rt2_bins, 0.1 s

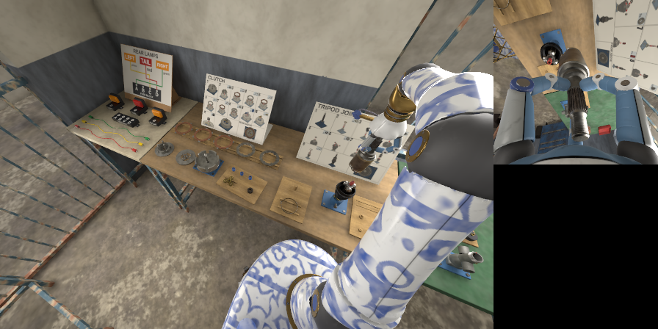R 562 -41 1114, 10 -10 -99, 73 -67 14, 18, tips 0 -18 132, 14 7 132, -15 8 132. Base. Camera 8 181 1583, 54 25 -81, 42 -91 0

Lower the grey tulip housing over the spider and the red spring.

0 128 128 128 128 128 128 249 128 128 128 128 128 128 128 128 128 128 128 128
